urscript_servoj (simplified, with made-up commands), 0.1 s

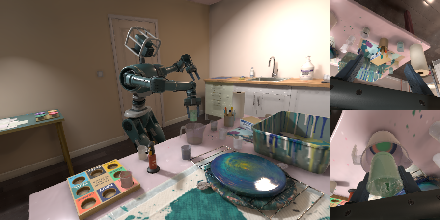R joints 85 31 -97 100 -110 96 -45, 475 -164 180, 14 -31 -94, 91 42 0, 55. L joints 110 73 -84 132 90 -83 46, 408 246 389, 49 -13 -86, 26 97 0, 87. Torso joints 422. Base. Camera 742 -1252 539, -39 88 -26, 92 38 -7
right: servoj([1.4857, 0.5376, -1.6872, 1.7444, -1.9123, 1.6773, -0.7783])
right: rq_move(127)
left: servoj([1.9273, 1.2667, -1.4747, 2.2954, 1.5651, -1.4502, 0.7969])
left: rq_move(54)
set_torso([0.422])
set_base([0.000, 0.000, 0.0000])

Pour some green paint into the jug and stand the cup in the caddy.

right: servoj([1.4855, 0.5385, -1.6856, 1.7444, -1.9100, 1.6764, -0.7798])
right: rq_move(143)
set_base([0.000, 0.000, 0.0001])
